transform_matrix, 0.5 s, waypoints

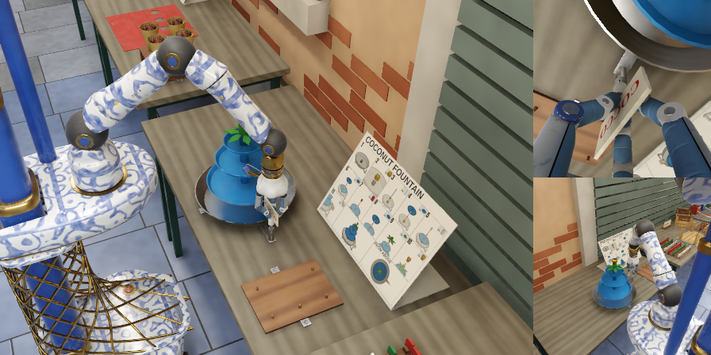R 484 -263 851, -1 -2 -100, 100 -1 -1, 0, tips 0 -10 147, 6 4 146, -5 4 146. Base. Camera -23 -1359 2046, 31 69 -66, 91 -41 0
matrix: 0.005 1.000 -0.014 0.484 1.000 -0.006 -0.020 -0.263 -0.020 -0.014 -1.000 0.851; gripper: 0.000; thumb: 0.000 -0.010 0.147; index: 0.006 0.004 0.146; middle: -0.005 0.004 0.146
base: 0.000 0.000 0.000

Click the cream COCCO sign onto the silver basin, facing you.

matrix: 0.006 1.000 -0.013 0.485 1.000 -0.006 -0.020 -0.263 -0.020 -0.013 -1.000 0.838; gripper: 0.019; thumb: 0.000 0.014 0.133; index: -0.014 -0.013 0.128; middle: 0.014 -0.015 0.128
